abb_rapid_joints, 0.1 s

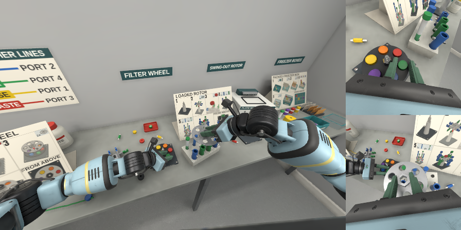R joints 53 54 -40 129 -117 70 18, 444 -170 234, 52 50 -69, 69 -73 0, 31. L joints 56 33 -77 109 -153 42 35, 456 0 56, 52 -61 -61, -76 -66 1, 31. Torso joints 514. Base. Camera 103 -5 593, 79 -5 -61, -6 -100 0
T_ROB_R: MoveAbsJ [53.1,53.7,-39.8,129.4,-117.2,69.6,17.6], vmax, fine, tool0;
T_ROB_R: g_MoveTo 30.7;
T_ROB_L: MoveAbsJ [55.9,33.2,-77.4,108.9,-153.4,42.2,35.0], vmax, fine, tool0;
T_ROB_L: g_MoveTo 30.8;
Set_torso [514.1];
Set_base [0.0,0.0,0.0];

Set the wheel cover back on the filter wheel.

T_ROB_R: g_MoveTo 0.0;
T_ROB_L: MoveAbsJ [57.3,33.8,-76.7,111.0,-151.6,44.3,35.0], vmax, fine, tool0;
